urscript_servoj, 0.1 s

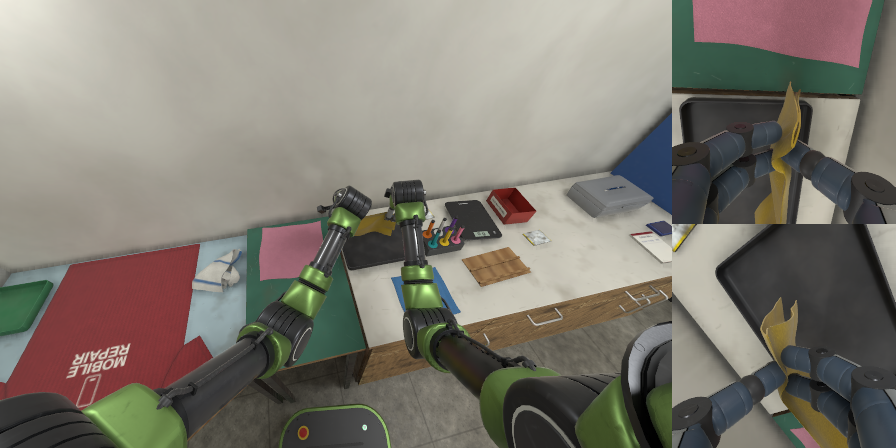R joints 1 26 90 -9 -65 -162, 721 -244 1011, 22 4 -98, -93 30 -20, 0, tips 0 -7 142, 12 7 144, -12 7 145. L joints -31 35 75 -33 -68 -140, 695 -64 1013, 22 4 -98, 97 14 22, 0, tips 0 5 142, 12 -10 144, -12 -8 145. Torso joints 679. Base. Camera 113 -7 1681, 65 -4 -76, -7 -100 0
servoj([0.0210, 0.4539, 1.5736, -0.1594, -1.1373, -2.8255]) # right
rq_move(255) # right
set_thumb([0.000, -0.007, 0.142]) # right
set_index([0.012, 0.007, 0.144]) # right
set_middle([-0.012, 0.007, 0.145]) # right
servoj([-0.5489, 0.6069, 1.3177, -0.5817, -1.1955, -2.4466]) # left
rq_move(255) # left
set_thumb([0.000, 0.005, 0.142]) # left
set_index([0.012, -0.010, 0.144]) # left
set_middle([-0.012, -0.008, 0.145]) # left
set_torso([0.679])
set_base([0.000, 0.000, 0.0000])

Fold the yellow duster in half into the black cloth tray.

servoj([0.0804, 0.5565, 1.3943, -0.1396, -1.0387, -2.8381]) # right
set_thumb([0.000, 0.004, 0.137]) # right
set_index([0.012, -0.003, 0.140]) # right
set_middle([-0.012, -0.004, 0.140]) # right
servoj([-0.5642, 0.7662, 1.0210, -0.6363, -1.0698, -2.3437]) # left
set_thumb([0.000, -0.007, 0.136]) # left
set_index([0.012, -0.005, 0.142]) # left
set_middle([-0.012, 0.004, 0.140]) # left
set_base([0.000, 0.000, 0.0001])
